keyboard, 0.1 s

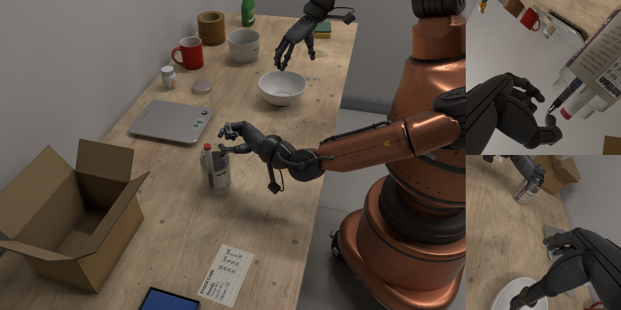R 145 529 927, 0 100 0, -89 0 -45, 81, tips 13 -10 103, 18 89 104, 3 90 105, -11 90 102. L -67 577 672, -100 -1 -5, 5 4 -100, 13, tips 14 -21 91, 14 -58 92, 5 -37 62, -8 -34 55. Camera 722, -4 68 73, 100 5 0

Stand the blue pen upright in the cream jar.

L> d12 r13
